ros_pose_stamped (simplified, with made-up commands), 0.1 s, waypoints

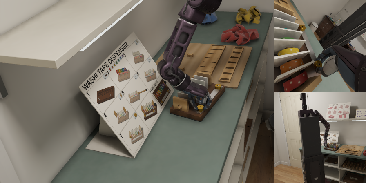R 246 -363 43, -2 6 -100, -86 50 4, 16, tips 7 26 103, 20 54 105, 4 56 105, -8 36 47, -18 35 43. Base. Camera 847 486 785, -33 -78 -53, -87 47 -14
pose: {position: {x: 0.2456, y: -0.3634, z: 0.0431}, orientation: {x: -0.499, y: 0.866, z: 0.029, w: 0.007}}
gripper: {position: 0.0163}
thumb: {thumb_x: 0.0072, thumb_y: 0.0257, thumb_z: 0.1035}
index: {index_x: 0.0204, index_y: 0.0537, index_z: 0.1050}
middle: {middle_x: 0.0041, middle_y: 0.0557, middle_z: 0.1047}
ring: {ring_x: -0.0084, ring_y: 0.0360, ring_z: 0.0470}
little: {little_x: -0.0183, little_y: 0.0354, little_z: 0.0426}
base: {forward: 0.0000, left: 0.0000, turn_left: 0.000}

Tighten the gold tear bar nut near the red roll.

pose: {position: {x: 0.2463, y: -0.3617, z: 0.0436}, orientation: {x: -0.554, y: 0.832, z: 0.026, w: 0.011}}
gripper: {position: 0.0030}
thumb: {thumb_x: 0.0094, thumb_y: 0.0291, thumb_z: 0.1025}
index: {index_x: 0.0200, index_y: 0.0522, index_z: 0.1045}
middle: {middle_x: 0.0041, middle_y: 0.0542, middle_z: 0.1042}
ring: {ring_x: -0.0084, ring_y: 0.0362, ring_z: 0.0470}
little: {little_x: -0.0177, little_y: 0.0346, little_z: 0.0429}
base: {forward: 0.0000, left: 0.0002, turn_left: 0.000}
